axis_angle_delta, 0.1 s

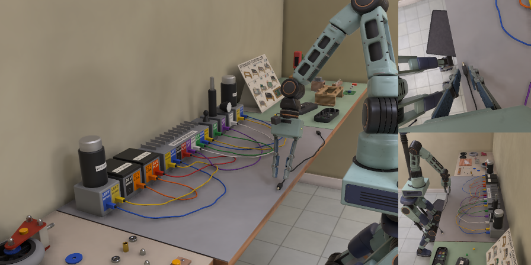R 327 20 54, -2 38 -93, 100 6 1, 25. Base. Camera -121 1290 661, 49 -81 -33, -86 -50 -3

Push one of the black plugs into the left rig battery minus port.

position: 0.0 0.2 -2.2; rotation: -0.01 -0.10 0.99 0.9
base: 0.0 0.0 0.0
